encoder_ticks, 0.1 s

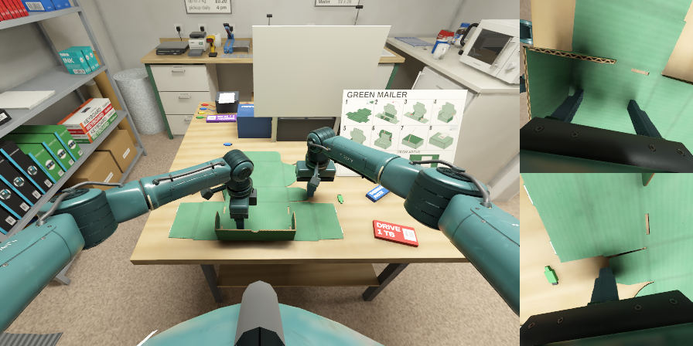R joints 69 14 -82 42 -106 78 -151, 599 -168 18, 0 -1 -100, 2 100 -1, 0. L joints 62 15 -81 72 64 -84 -34, 500 53 15, 0 1 -100, 100 0 0, 79. Torso joints 477. Base. Head 0 43. Camera 110 -1 561, 73 0 -68, 0 -100 0
2836,2212,1118,2531,838,2934,335,0,2758,2217,1132,2865,2777,1094,1663,79,477,0,0,2048,2048,2537

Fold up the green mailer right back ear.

2849,2210,1122,2542,846,2949,343,0,2749,2211,1126,2847,2774,1107,1655,80,477,0,0,2048,2047,2536
